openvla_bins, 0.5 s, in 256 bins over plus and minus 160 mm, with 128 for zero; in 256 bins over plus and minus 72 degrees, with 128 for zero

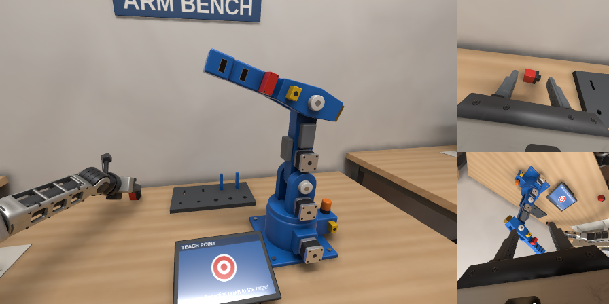R 313 -121 170, -34 52 78, -48 62 -62, 62. L -362 131 738, -2 26 97, 100 -1 3, 58. Base. Head 20 20. Camera 444, 0 -94 -34

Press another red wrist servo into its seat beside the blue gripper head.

128 128 128 128 128 128 143 126 131 132 128 128 128 135 128 128 128 128 128
